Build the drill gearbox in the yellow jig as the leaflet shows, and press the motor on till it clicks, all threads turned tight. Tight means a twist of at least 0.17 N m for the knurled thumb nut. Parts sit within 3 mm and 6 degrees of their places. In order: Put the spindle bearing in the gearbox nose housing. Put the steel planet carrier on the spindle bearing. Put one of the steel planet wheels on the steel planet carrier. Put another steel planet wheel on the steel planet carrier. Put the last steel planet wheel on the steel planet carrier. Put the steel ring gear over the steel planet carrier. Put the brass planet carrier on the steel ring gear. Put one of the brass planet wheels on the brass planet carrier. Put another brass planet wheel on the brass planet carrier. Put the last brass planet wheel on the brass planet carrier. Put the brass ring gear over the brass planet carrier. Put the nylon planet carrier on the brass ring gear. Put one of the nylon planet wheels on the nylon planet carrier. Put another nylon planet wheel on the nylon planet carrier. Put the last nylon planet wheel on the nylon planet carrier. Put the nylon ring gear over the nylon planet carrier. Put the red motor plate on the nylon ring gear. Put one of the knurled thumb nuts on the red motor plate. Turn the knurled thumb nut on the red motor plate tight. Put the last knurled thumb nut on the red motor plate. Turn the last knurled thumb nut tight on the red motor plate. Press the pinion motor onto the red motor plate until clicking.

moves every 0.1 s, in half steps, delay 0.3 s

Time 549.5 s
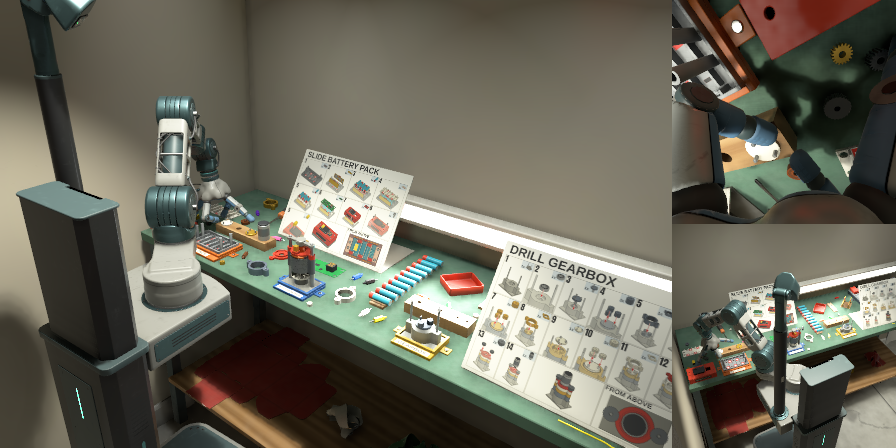C525 R404697669517598493538500593024t500479627i624500638m500521627r376500638e391591615

R496468501e494492489
R498476502
hold
hold
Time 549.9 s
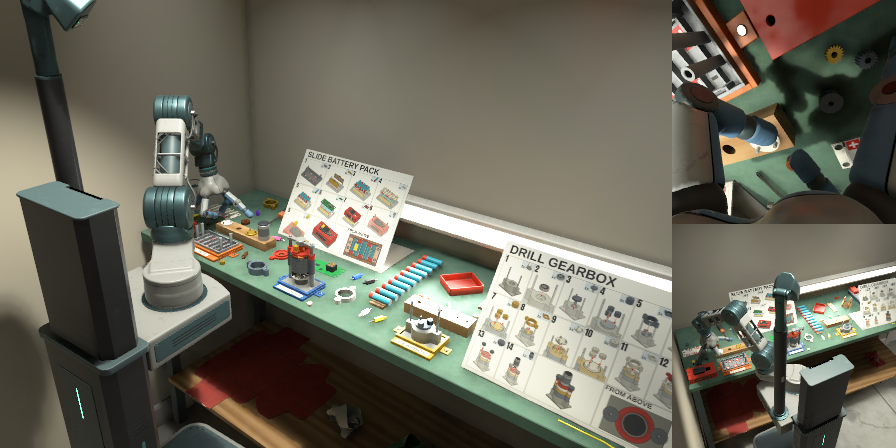C525 R403693670516598493538500593024t500479627i624500638m500521627r376500638e389590614

hold
hold
R501496518498488502500
R499494538497474504500
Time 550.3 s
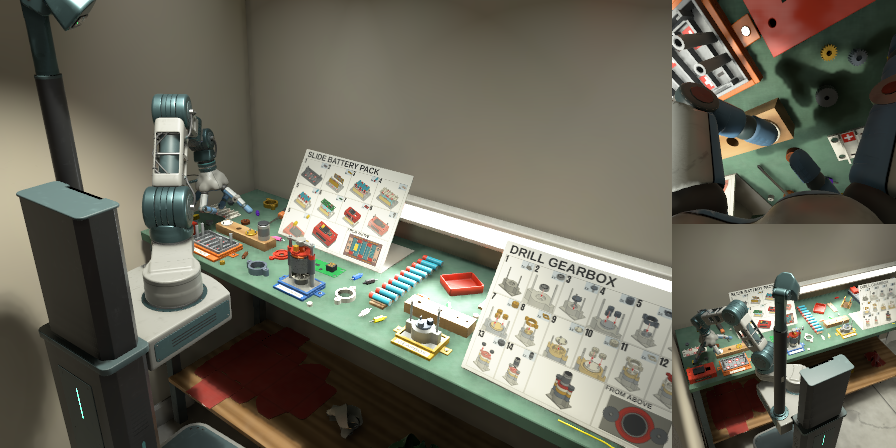C525 R402690670517598493538500593024t500479627i624500638m500521627r376500638e389589613

R498494557499456506500
R496494566501442506500
R494496570504426509500
R490502567506418509500
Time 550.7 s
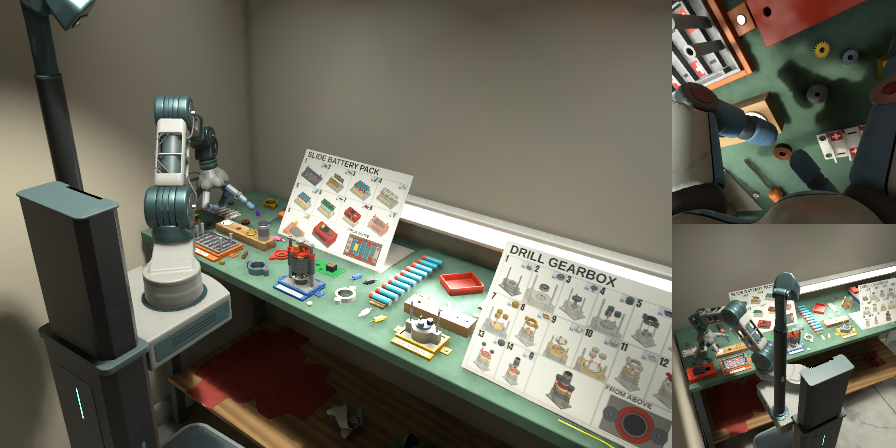C525 R402689675516599494526502597024t500479627i624500638m500521627r376500638e390591615

R486508558507416505500
R481512549506420503500
R481512539502430500500
R485512530500442498500
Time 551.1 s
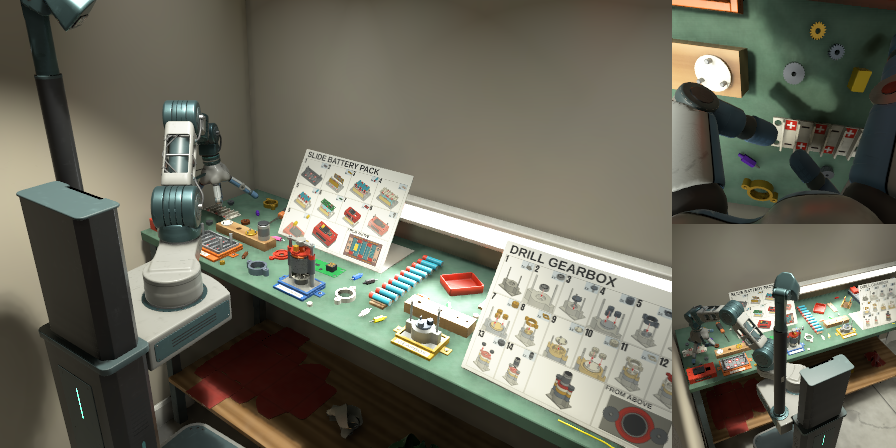C525 R400689689511599504472500596024t500479627i624500638m500521627r376500638e393595621

R488510522499456496500
R491506517498468498500
R494504509500484500500
hold
